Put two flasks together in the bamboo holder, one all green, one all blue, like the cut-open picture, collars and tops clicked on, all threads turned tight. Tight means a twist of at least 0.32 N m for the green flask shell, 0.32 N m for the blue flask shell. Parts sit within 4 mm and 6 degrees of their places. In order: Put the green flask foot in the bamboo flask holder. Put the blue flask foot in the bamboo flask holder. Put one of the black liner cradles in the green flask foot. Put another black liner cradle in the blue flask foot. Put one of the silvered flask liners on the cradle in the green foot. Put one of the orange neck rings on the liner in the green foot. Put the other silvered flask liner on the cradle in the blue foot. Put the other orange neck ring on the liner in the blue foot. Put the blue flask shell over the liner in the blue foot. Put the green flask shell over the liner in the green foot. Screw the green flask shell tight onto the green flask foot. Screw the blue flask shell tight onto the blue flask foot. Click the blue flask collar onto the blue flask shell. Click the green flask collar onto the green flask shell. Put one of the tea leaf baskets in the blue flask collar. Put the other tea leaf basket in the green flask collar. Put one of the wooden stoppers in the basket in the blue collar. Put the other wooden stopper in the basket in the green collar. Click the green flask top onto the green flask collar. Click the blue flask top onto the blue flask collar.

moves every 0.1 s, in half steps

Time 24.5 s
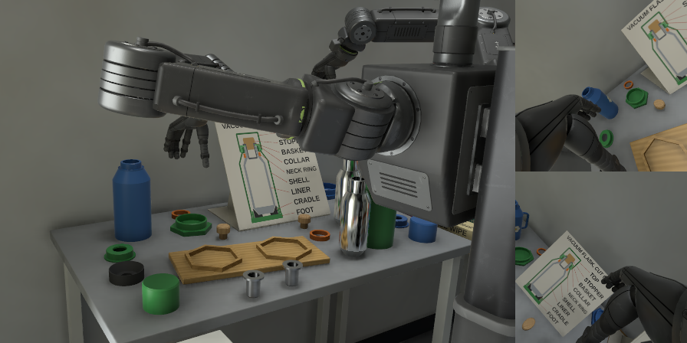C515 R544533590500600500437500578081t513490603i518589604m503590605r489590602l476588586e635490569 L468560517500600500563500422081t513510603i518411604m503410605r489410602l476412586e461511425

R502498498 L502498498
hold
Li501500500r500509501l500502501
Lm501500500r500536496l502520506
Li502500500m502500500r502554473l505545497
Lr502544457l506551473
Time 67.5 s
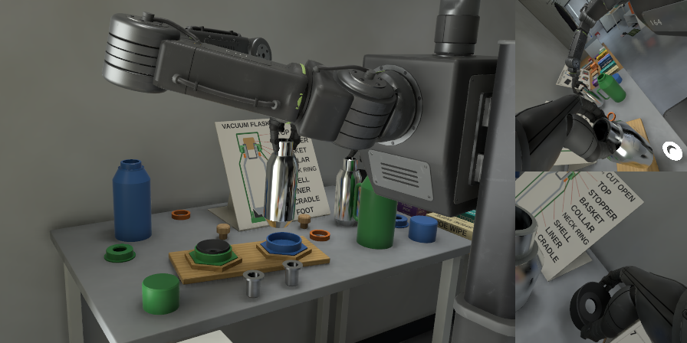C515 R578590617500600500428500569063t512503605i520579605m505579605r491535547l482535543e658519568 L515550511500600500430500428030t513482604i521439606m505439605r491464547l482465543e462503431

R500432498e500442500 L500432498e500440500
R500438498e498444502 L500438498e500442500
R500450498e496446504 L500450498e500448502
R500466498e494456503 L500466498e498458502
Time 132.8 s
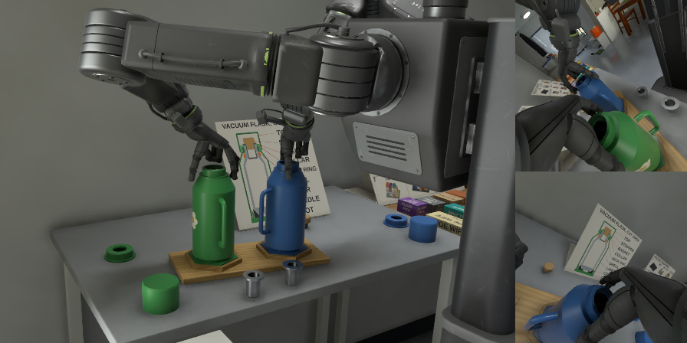C515 R519568529500600500488500599081t513492604i520587605m505586605r492533554l482533549e561472541 L479568513498600499412498453080t512507604i520414605m505414605r492466554l482467549e452502437

R504498496500370500500l500500501e588522584 L504496498502370498500l500500501e501444438
R504500498500380500500 L506496501502380498500r500500501
R506500501500392502500e594534578 L506496501502392498500l500500501e517414492
R504500500500402502500e597542573 L508496499502404496500e512444497
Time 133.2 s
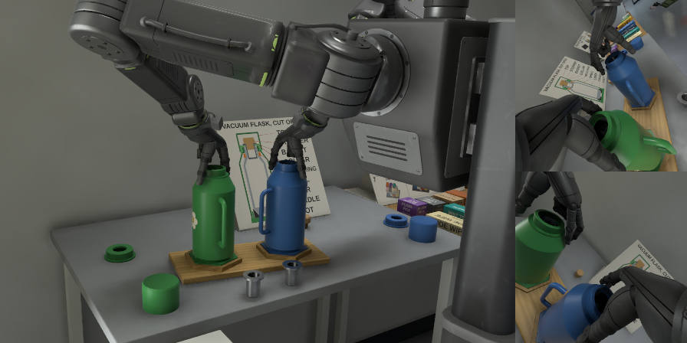C515 R519568529501600500430500571081t513492604i520587605m505586605r492534555l482533550e574474552 L479568513498600498459498409081t513508604i520413605m505413605r492466555l482467550e453491429

R504498498500408502500e601556571 L508496497504410496500e500498486
R502498500500406500500e602556561 L506498499502406498500e488546483
R502500500500392500500e605556554 L502496502504390500500
R502500502498384500500e592544538 L498494504504382502500
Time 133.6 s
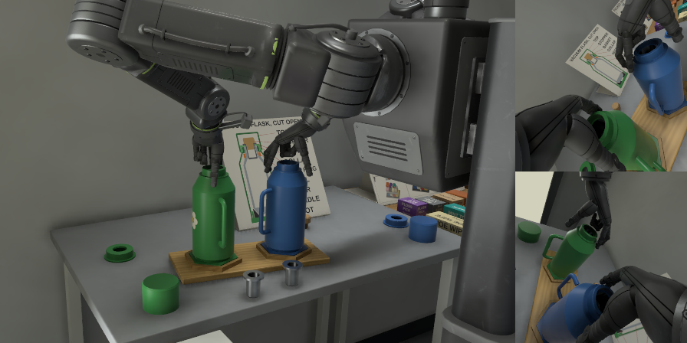C515 R520568529502600501403502524081t513492604i520587605m505586605r492534555l482533550e590482562 L480568512501600497511497401081t513508604i520413605m505413605r492466555l482467550e452493427

R504500502498394502500e568526523 L497494506506390503500
R502498502498410504500e532498505 L500494504506408503500
R502498500498424504500 L502496502504422502500e504504557
R498498500498432502500e471440473 L500498498502430502500e509494563
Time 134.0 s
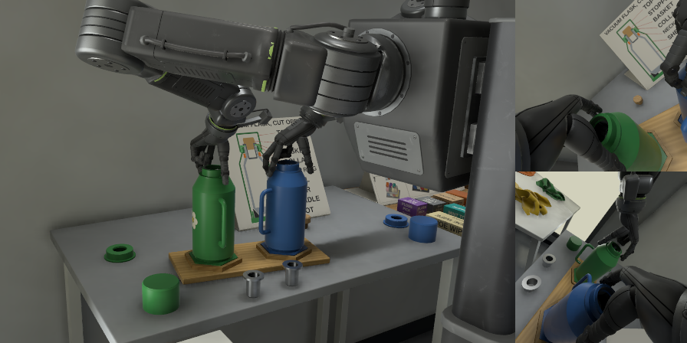C515 R520568529502600500404502473081t513492604i520587605m505586605r492534555l482533550e597483564 L480568513501600500559500419081t513508604i520413605m505413605r492466555l482467550e452497434

R496496502500440504500 L500500498500436502500e515480568
R494496503500444504500 L500500498500440502500e521470571
R498496502500444504500e532592536 L502498500500442502500e525462569
R504498500498442502500e534612538 L504498500498444502500e529458569
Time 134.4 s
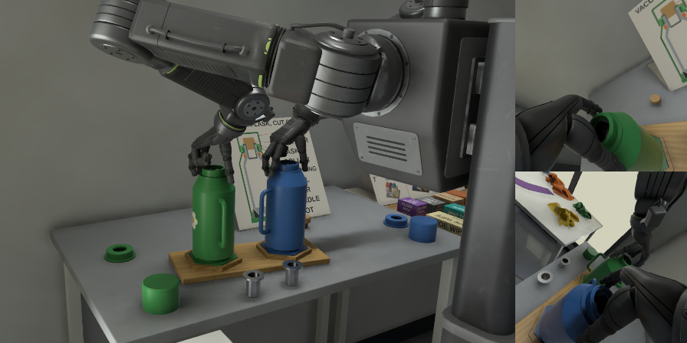C515 R519568529500600501415501448081t513492604i520587605m505586605r492534555l482533550e597484564 L479568513500600501580500440081t513508604i520413605m505413605r492466555l482467550e455493444

R506498499498438500500 L504498500498440500500e535454572
R504500498500416500500 L502500498498418500500e556434595
R502498496500396500500 L500500498500396500500e579422611
R500498496498398500500 L500498498500398502500e585426604
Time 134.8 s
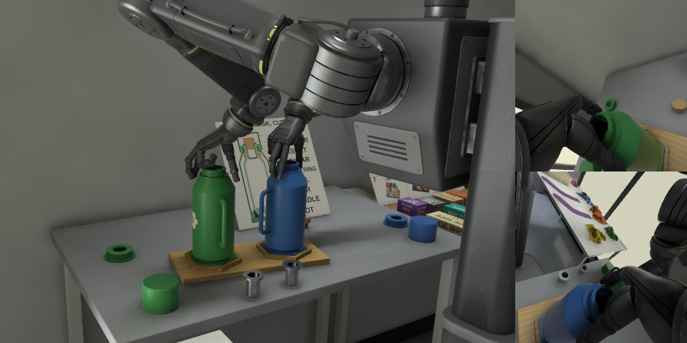C515 R520568529501600502443502418081t513492604i520587605m505586605r492534555l482533550e598499568 L480568513501600500597499477081t513508604i520413605m505413605r492466555l482467550e462484458

R500498498496416502500 L500496500500416502500e576440581
R500498498498446502500 L502494498500448502500
R500498496
L500498496
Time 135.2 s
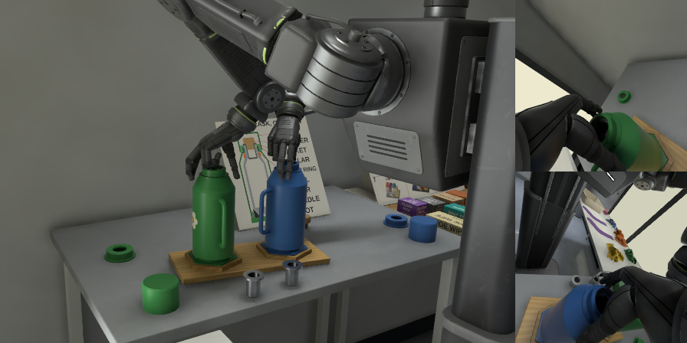C515 R520568529500600500478500403081t513492604i520587605m505586605r492534555l482533550e592504567 L480568513500600501599500514081t513508604i520413605m505413605r492466555l482467550e472476467

L500498498498496500500
hold
hold
hold
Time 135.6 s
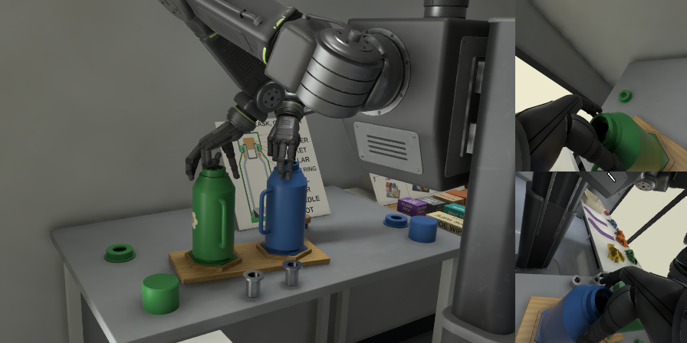C515 R519568529500600500479500402081t513492604i520587605m505586605r492534555l482533550e591504567 L480568513500600500599500515081t513508604i520413605m505413605r492466555l482467550e472476468

R502498498500504500500t500507500i500494500m500494500 L500500498500502500500t500493500i500506500m500507500e506494503
R500498498500506500500t500512500i500489500m500488500 L500500498500506500500t500488500i500511500m500512500e512488505
R500500500500506500500t500507501i500498500m500497500 L500500500502508500500t500493502i500502501m500504501e515484506
R502502500500510500500t500521500i499492501m500490500r500501498l500500499 L502502498500510500500t500480500i500509501m500510500r499500498l500500499e513484505
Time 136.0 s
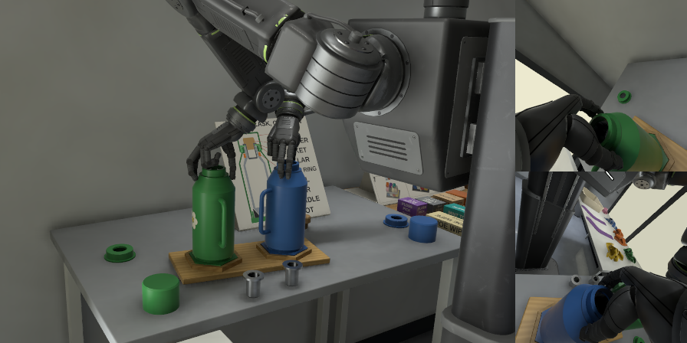C515 R519568529500600500476500403066t513501605i520580606m505579605r492534555l482533550e592504567 L480568514500600500599500513067t513500606i520419606m505421605r492466555l482467550e473475468

R502504498500520500500t499501500i500496500m500496500r499500500l500500501 L502504498500520500500t499502499i500502499m500503500r499500500l500501500e508488501
R502504498500538500500t500506500i500497500l501500500 L500504498500538500500t500507499i500501499m501500500
R500508498500570500500t502506500r500500499l500500499 L498506498500570500500t499498501i500497500m500503500e476496465
R500508500502600500500t503509500 L500506498500600500500t500494501i500499501m500506500r500500499l501499499e454508439
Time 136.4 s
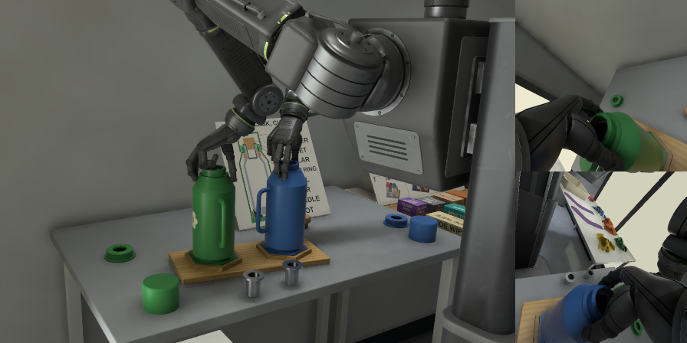C515 R519568529500600501453501412064t512502605i520578606m506578605r492534554l482533549e595503568 L480569514500600500599500488068t513502606i520420606m505423605r491466555l482468550e473473467

R500506498500608500500i499498500 L502504498500608500500t500491500i500502500e435526417
R500506498500602502500 L502502498500602500500t499493500e426546404
R502506498498592502500e496418481 L502502498502592500500t498494500m501507500r500500499l500500499e425560397
R504506496498588500500e505468494 L500502498502590498500e430570388
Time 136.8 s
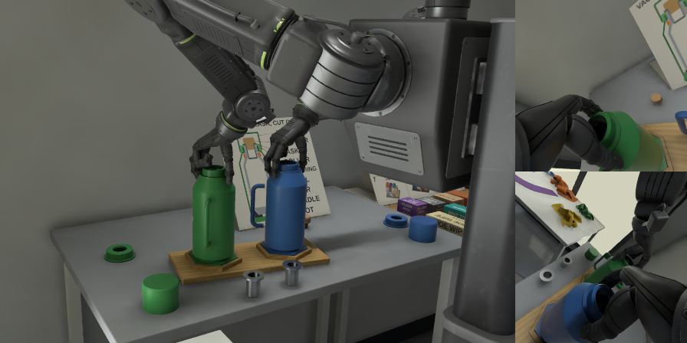C515 R519568530500600501413501450064t514502604i520579605m506579604r492534553l482533548e599490566 L480569513500600499578500437066t514500605i520420605m504422605r491466554l482467548e463478453

R505506494498592500500i499496501m499495501r500500499 L500502498502594498500e438576385
R502506498498598500500 L502502498500598500500e450578388
R500506500500612502500t503507501l500500499 L502502498500610500500e460576387
R500504502502624504500 L502504496500620498500e474564405
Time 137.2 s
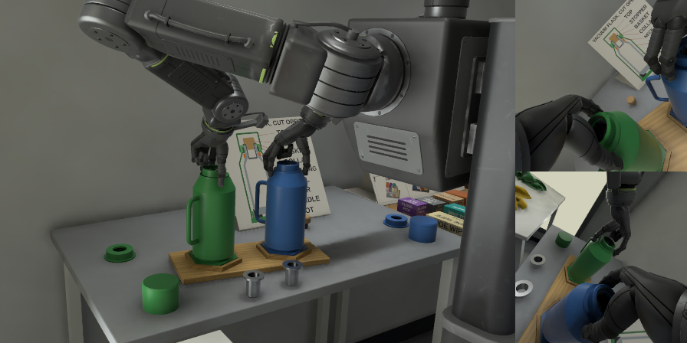C515 R520569529502600500400502502064t512503604i520580605m505580605r492534553l482533548e601494568 L480569514499600499533499406066t513500605i520420605m504422605r491466553l482467548e454489436

R500504502502624504500t503506501e442550498 L500504496500620498500e489530438
R500504500502614504500m500493500e419522485 L498504498502610498500
R500504500502604502500t501506500m500494500e404486476 L498502500502600498500t499495500m502509500e499506492
R502506498502602500500t500507500e388454460 L498502502502598498500
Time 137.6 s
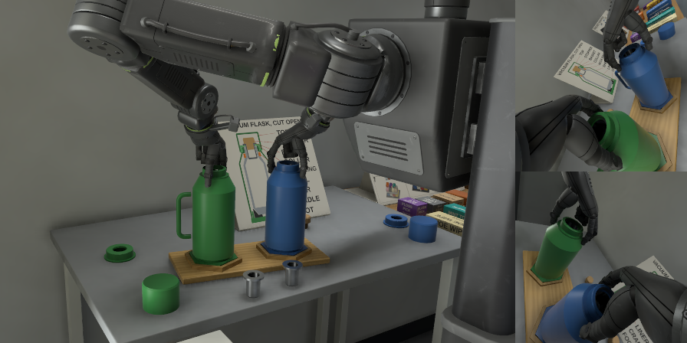C515 R519569529500600499420500560064t514502605i520579606m505578605r492534553l482533548e591499567 L480569513499600499472499404066t512500605i520420605m505421605r491466553l482467548e453491428

R502506498502606498500e374420438 L500502500500602498500
R502506498502614498500e365398411 L502502498500614496500m501509500
R504504500502624498500e369392391 L502502498500624496500i499503501
R504504502502634498500e382410385 L504502498498634496500
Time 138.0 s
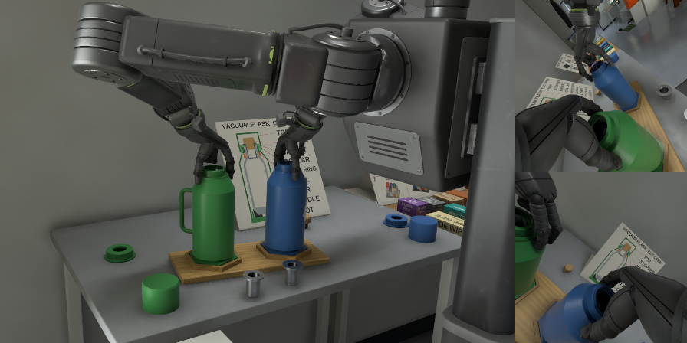C515 R519569529500600499470501595064t513503604i520580606m505579605r492534553l482533548e571485555 L479569514498600500422498438066t512499605i520420606m505421605r491466553l482467548e452500430

R504504502502640498500e399438391 L504502498498638496500
R504504500502630498500e419464407 L504502498498630496500
R504504498502606500500e443482432 L504502500498606496500
R504504498502574500500e468494462 L504502500498574498500e517498568
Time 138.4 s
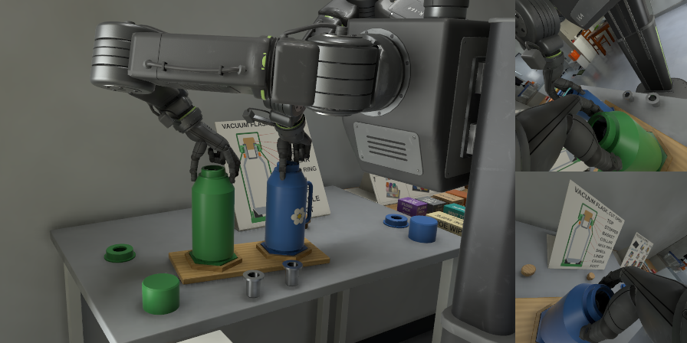C515 R519569529500600500536500593064t514502604i520579606m505578605r492534553l482533548e558476540 L479569514500600501400500500066t512500605i520420606m505422605r491466553l482467548e453506444

R504504496502542500500 L504502498498542500500t501495501
hold
R504504496500508498500
R502504498
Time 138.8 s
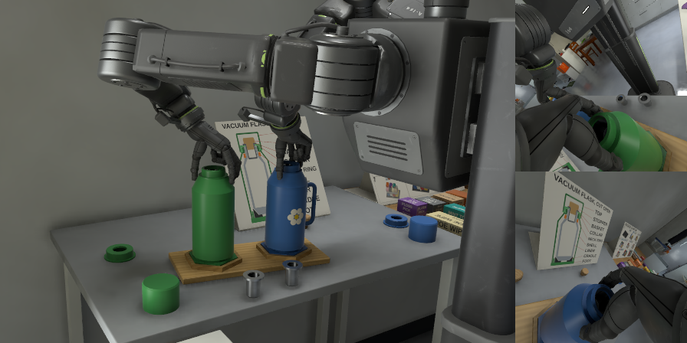C515 R519569529500600500547500588064t514502604i520579606m505578605r492534553l482533548e556476538 L480569514500600501401500512066t512501605i520421606m505423605r491466553l482467548e455504448

L502502498
hold
Rt500507501i500498500m500497500 Li500501500m501505500
R504500498500498500500t500503500i500499500m500499500 L502500498498498500500t500498500m500502500
R504498498500494500500t500499500i500501500m500501500 L500496496498496500500t500501500i500499500m500499500
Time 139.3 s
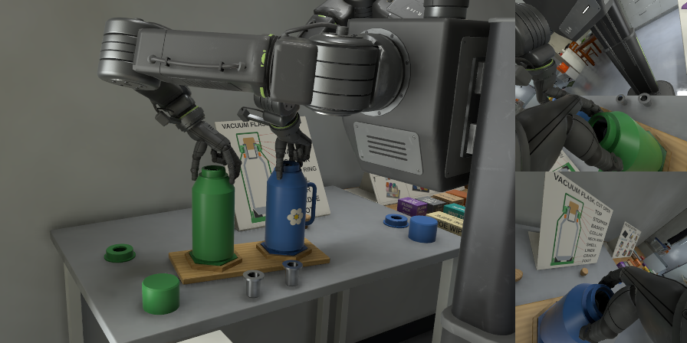C515 R519569529500600500547500588065t514501604i520579606m506578605r492534553l482533548e556476538 L480569514500600500401500512067t512501605i520421606m505422605r491466553l482467548e455504449

R504496498500486500500i500501500m500501500 L500494496498486500500i500499500m500499500
R504496498500472500500t500498500i500502500m500502500e509498509 L500494496500472500500t500502500i500498500m500498500
R504496498500440500500t500498500i500503500m500503500e522498522 L502494498500438500500t500503500i500497500m500498500
R502496500500404500500t499494500i500505500m500505500e532480520 L502496498500404500500t500505500i500495500m500495500
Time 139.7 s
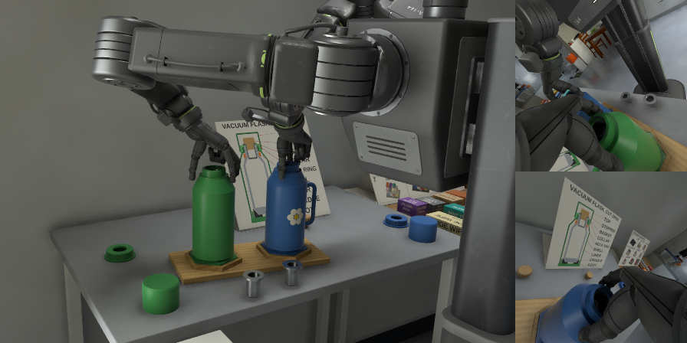C515 R519568529500600500528500596070t514499604i520582606m506581605r492534553l482533548e557475539 L479568513500600500400500492073t512504605i520417606m505419605r491466553l482467548e454504445

R502498500500378500500t499492499i500506499m500507500r500500502l500500501 L504496498500376500500m501492500r500500501l500500501
R504498498500366500500t499494500e563482547 L504496498502364500500m501494500r500500502e491462413
R504498496500368500500i499501500l500500501e582514577 L504496498502368498500t501501500i500499500m501498500l500500501
R506498497500376500500r500500501l501500501e592526584 L506496501502376498500
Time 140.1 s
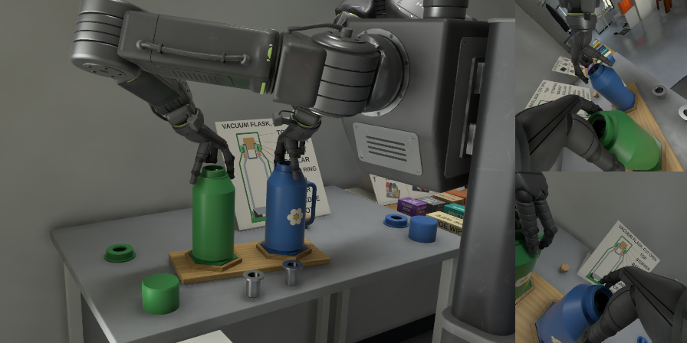C515 R519568529501600500459500591081t513491604i520587605m506587605r492534554l482533549e566472545 L479569513498600499430498428081t512507604i520414605m506413605r491466555l482467549e452498432

R506500499500388500500r500500501l501500501e592532578 L506496503502388498500l501500501
R504500500500400502500e593538572 L506496501502402498500e518422502
R504500500500410502500l500500501e595548569 L506496497504412496500e507474493
R502500500500414502500e596554563 L508496497504416498500e490536477
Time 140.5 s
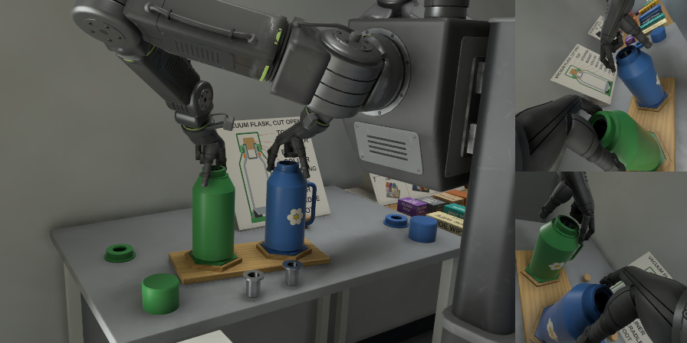C515 R519568529501600500417500555081t513492604i519586605m506587605r492534555l482533550e580478557 L479569513500600498478498403081t513507604i520414605m506413605r491466555l482467550e454487430

R502500500500404500500e601554555 L504498500502404500500e482578480
R502500500500388500500e598548545 L500496502504386502500
R502500502498390502500e579534531 L496494504506386503500
R502498502498404504500e551514515 L498492504506400503500
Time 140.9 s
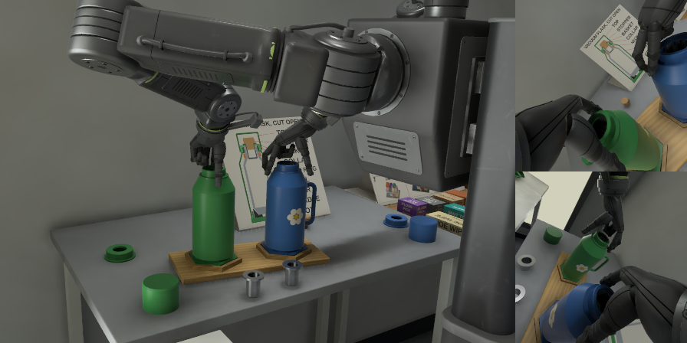C515 R520568529502600501400502501081t513492604i519586605m506587605r492534555l482533550e595485564 L480568513500600499534499406081t513507604i520414605m506413605r491466555l482467550e452497429

R502498502498420504500e515482496 L500494504504418502500
R502498498498430502500e478444476 L502498500502430500500e506502557
R498496500498438502500e465438470 L500500498500436500500e512492560
R494496501500444502500 L500500498500440500500e513480562
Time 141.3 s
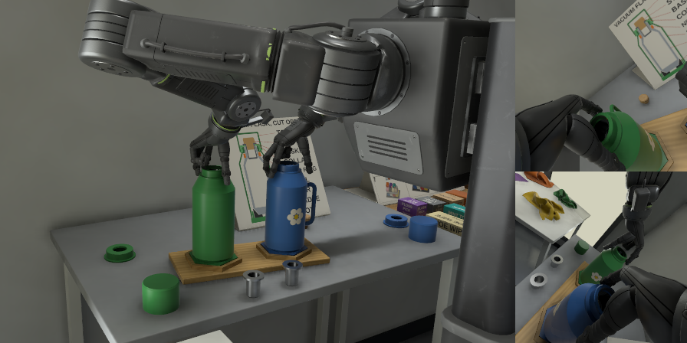C515 R520569529502600500406502465081t513492604i519586605m506587605r492534555l482533550e595479563 L479568513501600500565500424081t513507604i520414605m506413605r491466555l482467550e453498437

R494496503500448504500 L502500498500444502500e517470564
R500498500500448502500e536600538 L504498500500446502500e521464565
R506498501498446502500 L504498500500448502500e525462565
R506498501498442500500 L504498500498444502500e535450572
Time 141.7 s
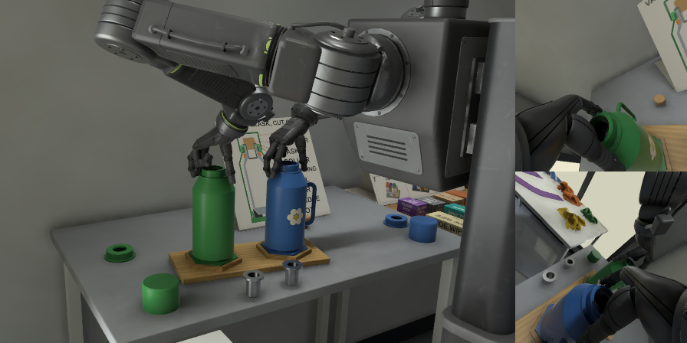C515 R519568529501600501420501441081t513492604i519586605m506587605r492534555l482533550e598489566 L480568513500600501585500447081t513507604i520414605m506413605r491466555l482467550e456493447

R504500498500418500500 L500498498498420500500e560424597
R502500496500396500500 L500498498498398500500e582412613
R500498496498398502500 L498496498500398502500e587418606
R500498498496416502500 L500496500500416502500e576438581
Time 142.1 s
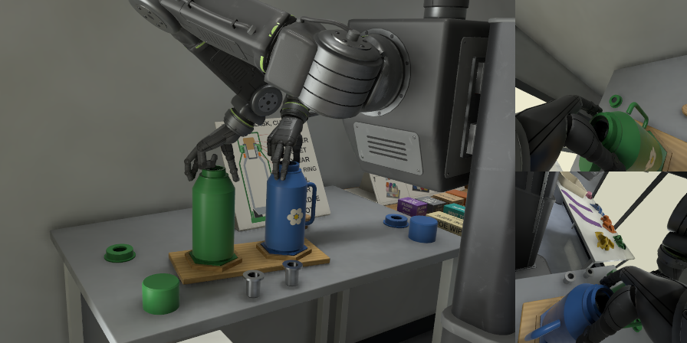C515 R520568530500600501462501407081t513492604i519586605m506587605r492534555l482533550e595502568 L479568513501600500600499498081t513507604i520414605m506413605r491466555l482467550e466481462

R500498496498448502500 L500496498500448502500
R500498496
hold
L502498498
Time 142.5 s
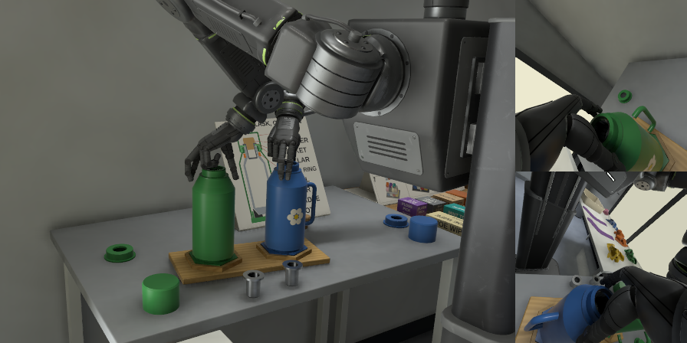C515 R519568529500600500478500402081t513492604i519586605m506587605r492534555l482533550e591504567 L479568513500600500599500515081t513507604i520414605m506413605r491466555l482467550e472477467

hold
hold
hold
hold
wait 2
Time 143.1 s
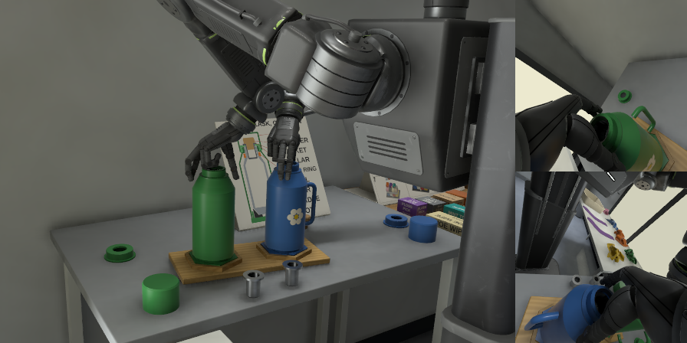C515 R519568529500600500478500402081t513492604i519586605m506587605r492534555l482533550e591504567 L480568513500600500599500515081t513507604i520414605m506413605r491466555l482467550e472477468

Rt500508501i500496500m500493501 L502500500t500494500i500504500m500506500e509494507
R502500500500504500500t500512501i500490500m500488501 L502500502500504500500t500489500i500510500m500512500e513488509
R502500500500506500500t500506500i501490499m500489500 L502500502500506500500i500509500e517484510
R502502498500510500500t500503500i501497500m500495500 L502500500500510502500t500496500i500506499e515486508
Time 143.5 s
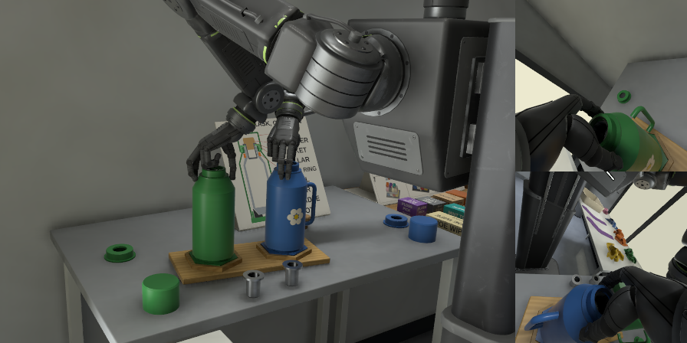C515 R519568530500600500477500403065t513500605i520578605m506578605r492534555l482533550e592504567 L480568514500600500599500513064t513499604i520422606m506423605r491466555l482467550e473475468

R502504498500520500500t500506501i500498501m500497500 L502502498500520500500t500492501i500498500
R502504498500538500500t500508501r500500499l500500499 L502504498500538500500m500503500r500500499l500500499
R502506498502570500500t501508501i499496500m499496500 L502506498500570500500t499490500i500501500m500505500r500500498
R500508500502600500500t503507500r500500498l500500498 L500508498500600500500m500506500l500500498e456506441
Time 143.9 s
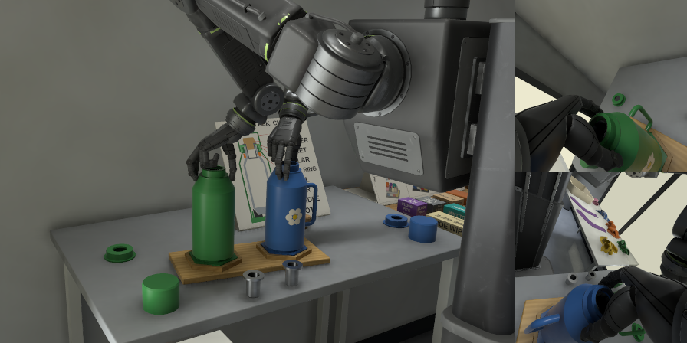C515 R520569530500600500459500409064t511501605i520578606m506578605r492534555l482533549e595503568 L480569514500600500600500495063t514498605i520421606m505422605r491466554l482467549e473473467

R500506500500608500500 L500506496500608500500m500507500e436526419
R500506500498602502500m500494500 L500506496500600500500t498491500i500501500e425546408
R500506498498590502500e494412481 L500506498500590500500e426560404
R504506496498586500500e501458492 L500506498500588500500e431570396
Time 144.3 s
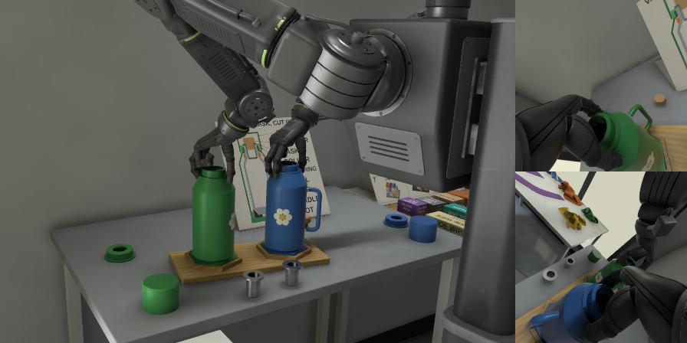C515 R519569530500600501416501445064t514501605i520578605m506578605r492534553l482533548e599491567 L480569514500600499582500443063t514497604i520421605m505422605r491466553l482467548e463478454

R504506496498588500500 L500506498502592498500e438576389
R504506498498596500500 L500506498502598498500t497492500m501507500e448578386
R502506500500610502500 L500506498500610500500r500500499e458578387
R500504502502624502500 L500506496500622500500e471568398
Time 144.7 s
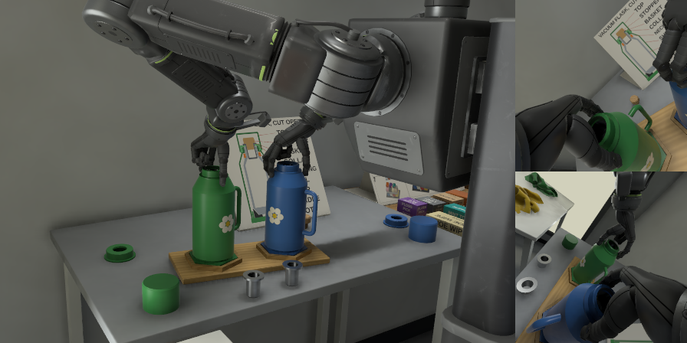C515 R520569529502600500400501492064t513502605i520579605m506579605r492534553l482533548e601494568 L480569514500600499542499409063t513498604i520421605m505422605r491466553l482467548e454488437

R500504502502624502500 L498506496500620500500e485534430
R500504502502616502500e425526490 L498506498502612498500
R502504500502604502500e406488476 L498506500502602498500e499504490
R502504500502602500500e388454460 L498506502502600498500
